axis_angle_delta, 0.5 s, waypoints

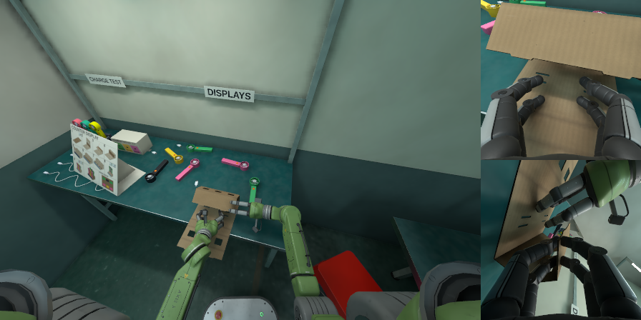R 488 31 94, 29 94 -20, -44 32 84, 0, tips 19 -6 145, 18 5 145, -18 3 145, -18 -8 147. L 480 130 30, 83 -5 -55, -6 -100 0, 56, tips 18 36 147, 18 -36 147, -18 -35 146, -18 35 146. Base. Camera 109 -1 768, 71 -1 -70, -2 -100 0

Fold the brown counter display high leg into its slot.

right position: 3.0 -1.0 0.0; rotation: -0.40 -0.91 -0.12 19.9; thumb: 0.0 0.8 -0.4; index: 0.0 -1.3 -0.6; middle: 0.0 -1.2 -0.6; ring: 0.0 1.4 -0.6
left position: -0.2 0.2 -1.6; rotation: -0.12 0.99 0.05 1.7; gripper: 5.6; thumb: 0.0 0.0 0.0; index: 0.0 0.0 0.0; middle: 0.0 -0.8 0.2; ring: 0.0 0.8 0.1
base: 0.0 0.0 0.0
